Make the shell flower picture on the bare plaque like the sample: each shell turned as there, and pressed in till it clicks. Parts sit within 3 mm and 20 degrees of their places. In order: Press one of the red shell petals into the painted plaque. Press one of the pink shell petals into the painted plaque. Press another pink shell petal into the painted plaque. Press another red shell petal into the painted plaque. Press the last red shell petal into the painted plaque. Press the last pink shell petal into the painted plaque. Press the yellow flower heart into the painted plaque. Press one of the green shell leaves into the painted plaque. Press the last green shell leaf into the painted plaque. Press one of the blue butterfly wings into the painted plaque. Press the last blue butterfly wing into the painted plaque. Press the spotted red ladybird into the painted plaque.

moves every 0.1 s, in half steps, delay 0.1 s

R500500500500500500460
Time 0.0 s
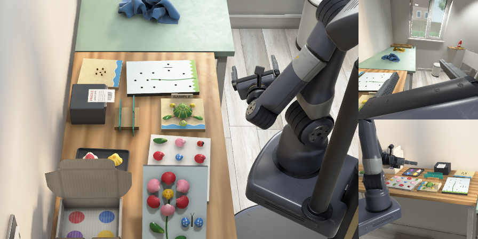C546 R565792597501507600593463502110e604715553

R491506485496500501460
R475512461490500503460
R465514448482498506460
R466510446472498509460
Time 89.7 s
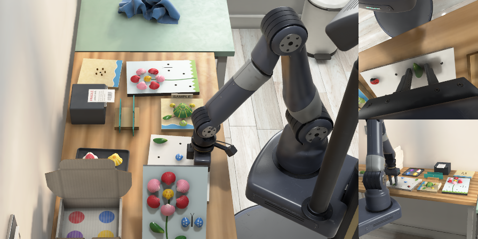C546 R526852535500600500494500400034e570721545

hold
hold
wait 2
R501486502
R500468503
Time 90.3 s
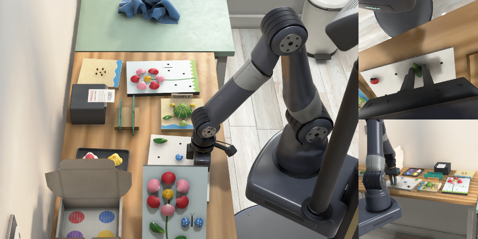C546 R526852535500600500494500400021e569721545

R500444510500500503500
R497428522499498506500
R491430547499492516500
R485440572501486524500
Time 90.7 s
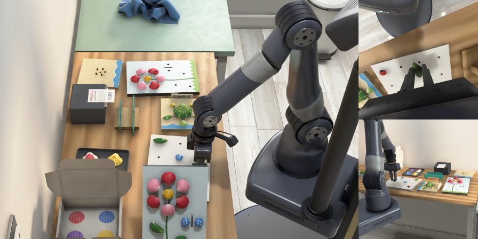C546 R526841537498600500495499400021e580718548

R482458582505480526500
R480472586510476525500
R482484585515476519500
R483488589517474515500
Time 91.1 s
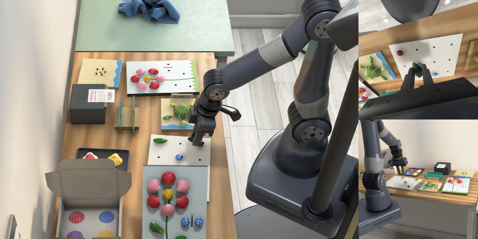C546 R521831553479598500510502400021e594715553

R483492596518472507500
R484496603520470500500
R483498606520470497500
R485500605519470495500
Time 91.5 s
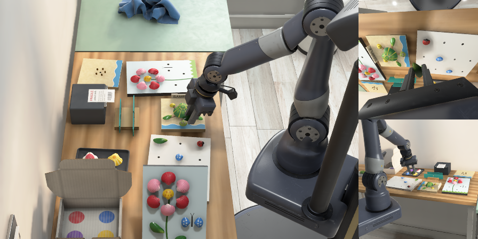C546 R517829573472596506530515406021e593715555

R483502606521470494500
R483504606520468493500
R485504605517468492500
R485506605515470491500
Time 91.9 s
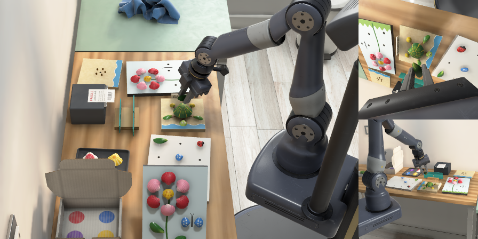C546 R512829596473595513551526418021e585717561

R486510594509472485500
R490516586501474479500
R493522579496476475500
R494528575490478475500
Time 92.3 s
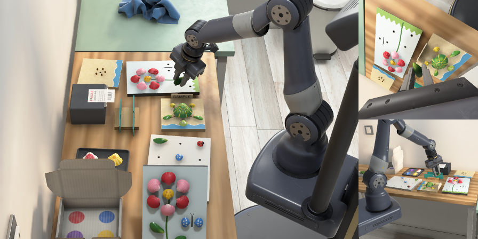C546 R508831617480597513571524433021e575721572

R496538566486484475500
R497544558487490480500
R498546540492492486500
R499540521494496492500
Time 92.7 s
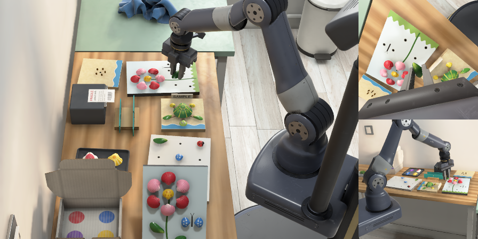C546 R506839631496600502582504442021e562732587

R502524509
hold
hold
hold
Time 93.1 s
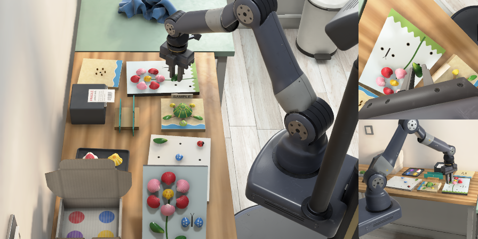C546 R506845635500600500583500444021e558736591

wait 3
R500498497
hold
R502498499
hold
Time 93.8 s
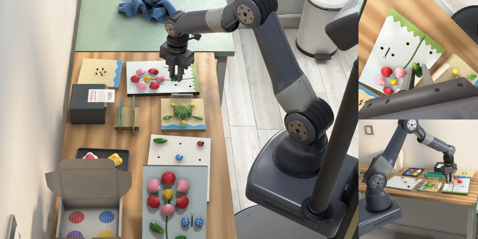C546 R506845634500600500583500444021e558736591

hold
R502510499500502500500
R502522499500504500500
R502524499
R503518500
R503516500
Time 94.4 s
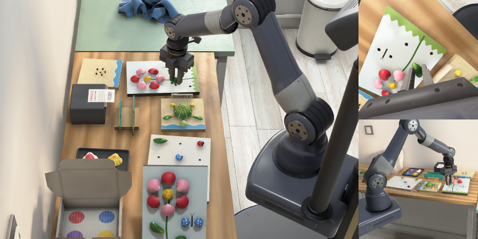C546 R506848634500600500582500442021e557737592

R502514499
R502508499
R502502499
hold
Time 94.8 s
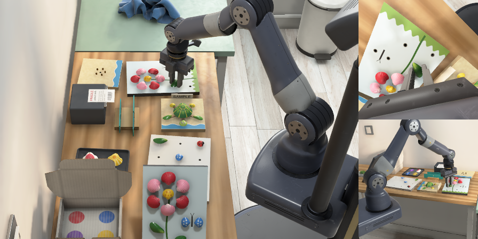C546 R506851634500600500582500442021e556739593

hold
R502508499
R502516499
R502516499
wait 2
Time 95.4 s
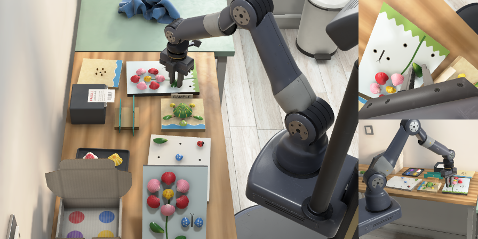C546 R506852634500600500582500442021e556739593

R502504499
R502496499
R502494499
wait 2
R502494499500500500510
R502494499500500500507
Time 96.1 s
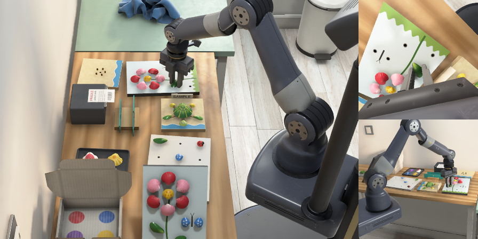C546 R506852634500600500582500442021e556739593

hold
R502498499
hold
hold
R502470499
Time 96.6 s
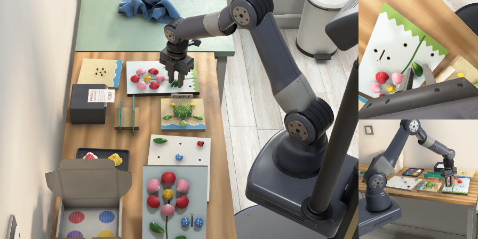C546 R506851634500600500582500442028e556739593

R501442494502502503507
R495428476509508511500
R489432456512516519500
R483446445513522523500
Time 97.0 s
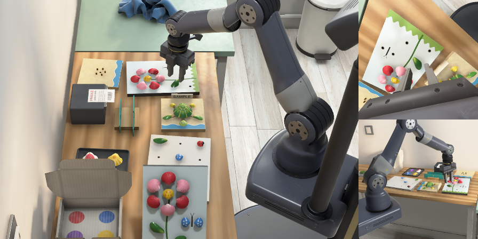C546 R506841632497600503580504440035e561733588

R483466442510526523500
R484478439507528522500
R484484439503528523500
R486488435500528523500
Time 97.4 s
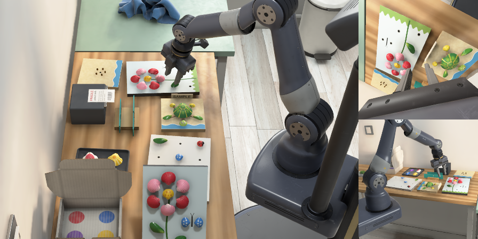C546 R502833619482598513565522427035e569724575

R485492431496528521500
R486494425489530516500
R486496425485532509500
R486498423482532503500
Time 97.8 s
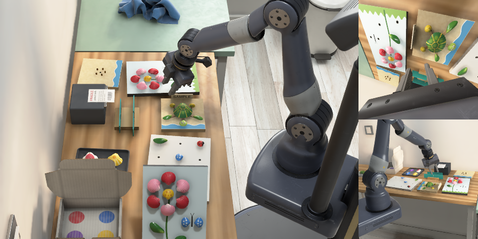C546 R499831604471594515543527414035e574721567

R488500426482532499500
R494502429480530493500
R493506432480528487500
R493510435482528483500
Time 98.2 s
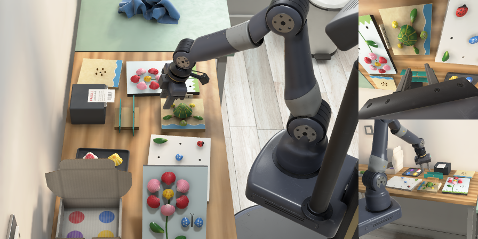C546 R497831588475596509521514403035e574720563

R494518436485528481500
R495530438489526479500
R496540440491522479500
R498546458493514485500
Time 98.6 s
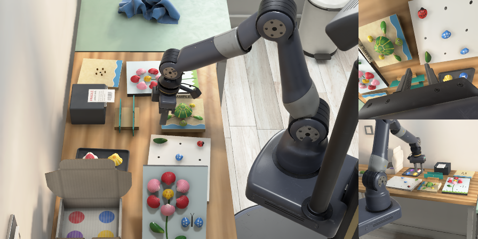C546 R496835573491600502501503400035e565723560

R501544479495506491500
R501526492498502497500
hold
R501498502500500500500
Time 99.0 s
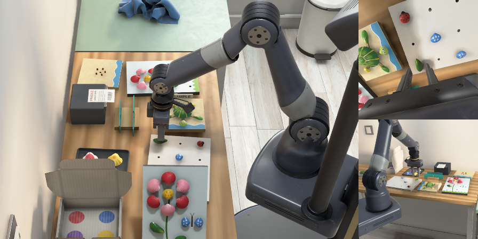C546 R496844567500600500495500400035e557727559

hold
hold
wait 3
R504500502
hold
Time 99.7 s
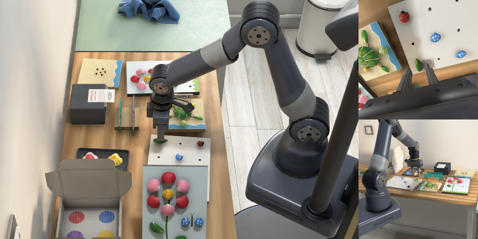C546 R496844567500600500495500400035e557727559

hold
hold
R498514497
R496528495
R498532497
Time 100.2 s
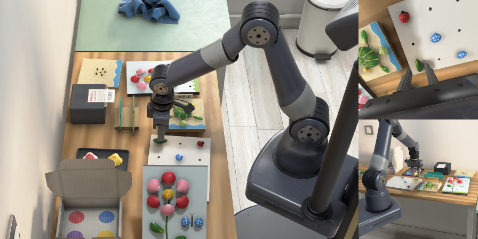C546 R496845567500600500495500400035e556728560

R502528499
R502520499
R502510499
hold
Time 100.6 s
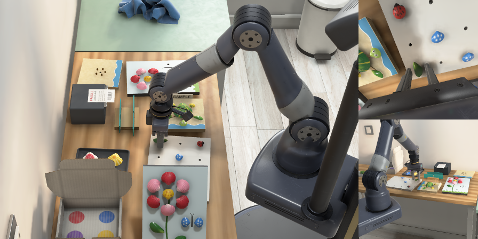C546 R496851567500600500494500400035e552730560

R501500502
R501498502500498500476
hold
hold
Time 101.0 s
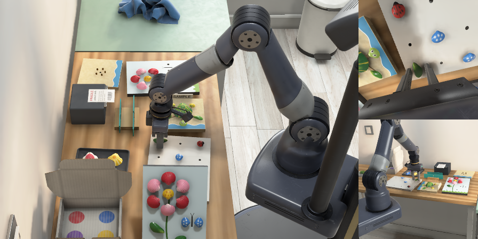C546 R495852567500600500495500400031e552731560

hold
hold
hold
R503484500
R502464503
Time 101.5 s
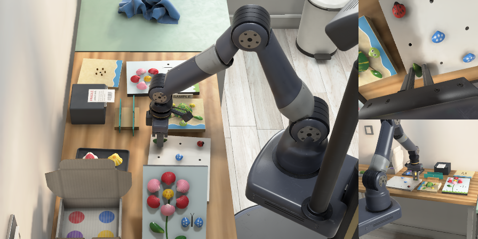C546 R495852567500600500495500400021e552731560

R504438512501502504500
R504422525501506512500
R509426548505512519500
R514440570506516528500
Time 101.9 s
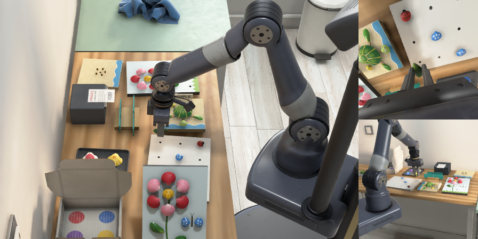C546 R496840569496600500493500400021e561725560

R515460582508522530500
R516474583508526527500
R518484589506528521500
R523490599505530516500
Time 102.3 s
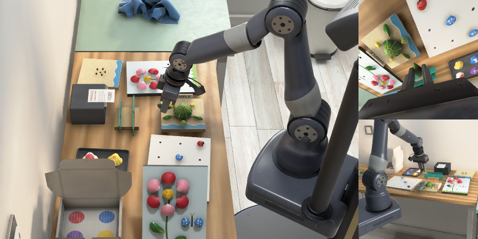C546 R498830586476597507477502403021e574720562

R526496606505534509500
R527498608501534504500
R530500611500536503500
R530502608498536501500
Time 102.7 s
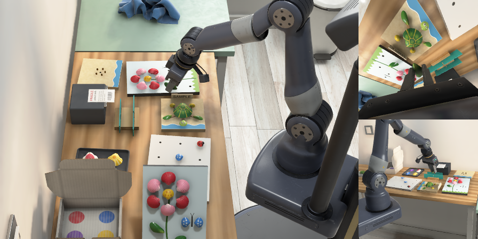C546 R502829609471594515454500411021e576720568

R530506601494534495500
R531512592487530487500
R529520584484528482500
R527526575481526482500
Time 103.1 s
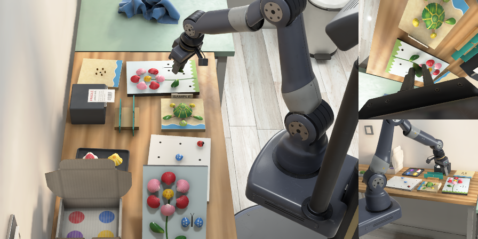C546 R508830631479596517433498426021e573724578

R526538566480522480500
R522548559480516480500
R516550541486510485500
R510546523491504492500
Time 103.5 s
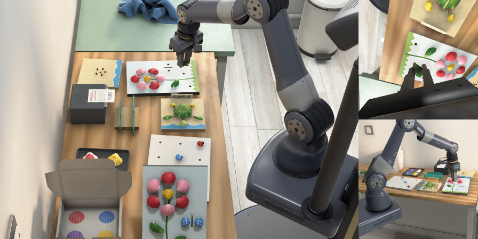C546 R512838646496600504422499438021e564734593

R505526506
R503508500
hold
hold
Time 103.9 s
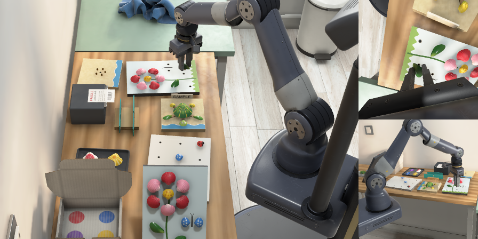C546 R513845649500600500421500439021e561739598

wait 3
R500498497500502500500
hold
R502498499500500500500
hold
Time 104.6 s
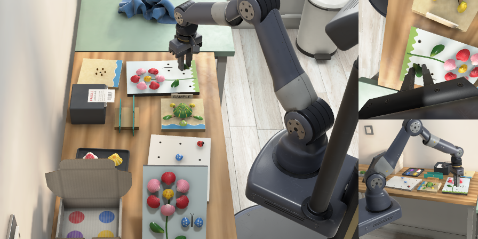C546 R513845649500600500420500439021e561739598

hold
R500510500500502500500
R497522500
R499524498500502500500
R500518500
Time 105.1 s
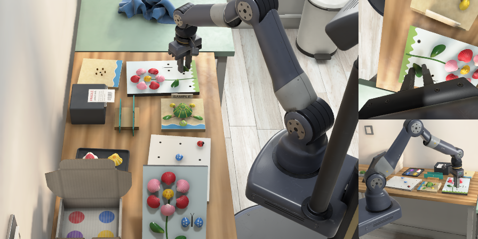C546 R513848649500600500420500440021e560740599

R502516499
R502514499
R503512498
hold
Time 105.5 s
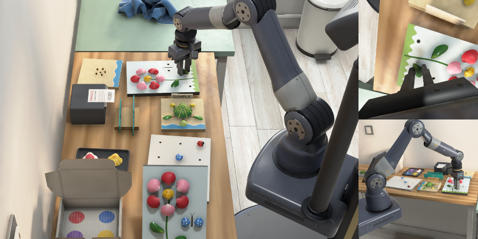C546 R513851649500600500419500441021e559741600

hold
R503510498
R503516498
R503514498
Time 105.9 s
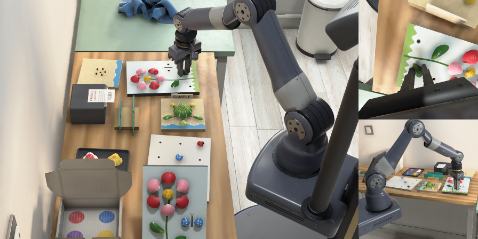C546 R513852649500600500419500441021e559742601

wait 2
R503504498
R503496498
R503494498
hold
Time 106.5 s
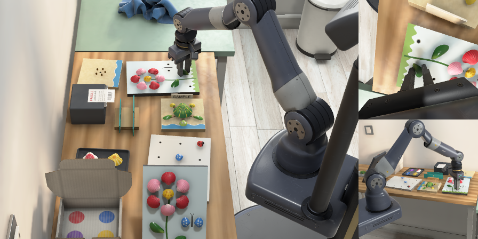C546 R513852649500600500419500441021e559742601

hold
hold
R503488498
R503482498
R502490499
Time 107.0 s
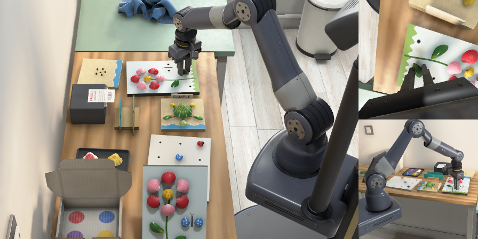C546 R513850649500600500419500441021e559741600

R500506500
R500512500
R502510499
R502506499
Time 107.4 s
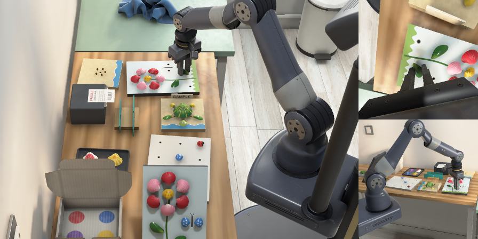C546 R513851649500600500419500441021e559741600

hold
hold
R502514499
R502524499
R502524499
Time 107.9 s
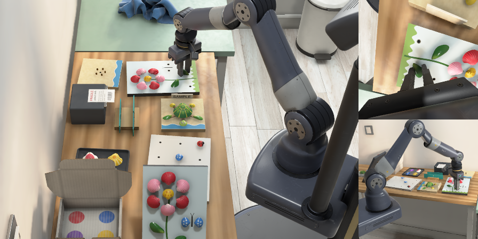C546 R513852649500600500419500441021e559742601

hold
hold
R500508497
R500496497
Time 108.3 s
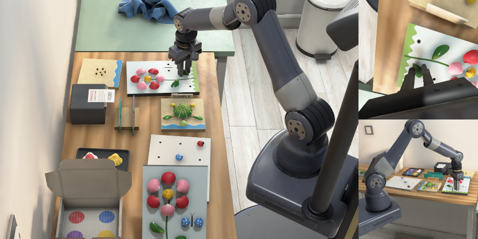C546 R513852649499600501419500441021e559742601

R500494497
hold
hold
R500494497500500500510
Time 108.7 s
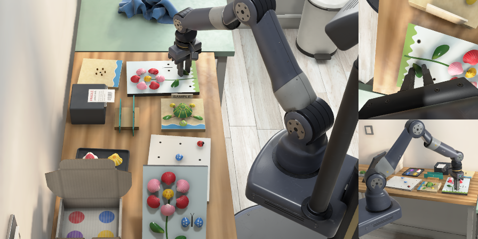C546 R513852649500600500419500441021e559742601

R500494497500498500507
R502496499
hold
hold
hold
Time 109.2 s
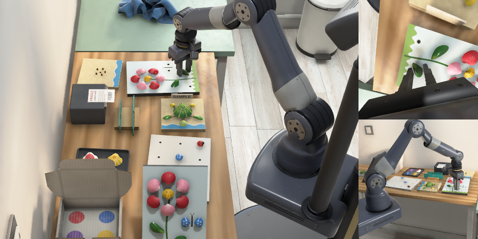C546 R513851649500600500420500440028e559741600

R502472499
R501444494501500502512
R498430474510498510500
R493432452518492517500
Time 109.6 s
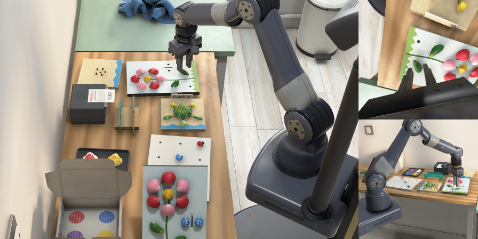C546 R513844648499600501420500440033e561739598

R492440433520486520500
R491456426520482520500
R489470423519478518500
R489478417518476517500
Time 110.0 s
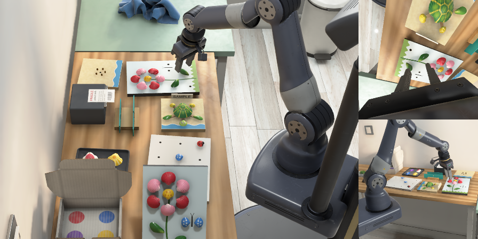C546 R511832634483597515427498431040e571726582

R491486409511474511500
R494490401505472504500
R495492398502470499500
R494494396499470498500
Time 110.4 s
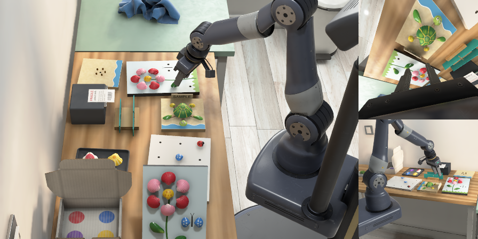C546 R510830613473595518443500418040e579720569

R494498394498470497500
R494498394498470497500
R494498394499470498500
R494500394498470497500
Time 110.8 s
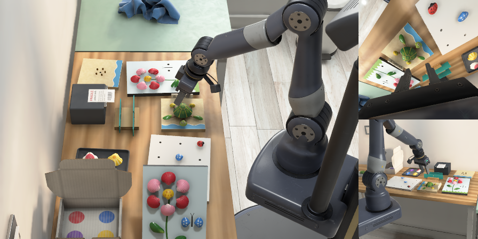C546 R510829590472595512463500407040e584717561

R496506400495472491500
R497510404494474482500
R499518410493476475500
R500526414492478473500
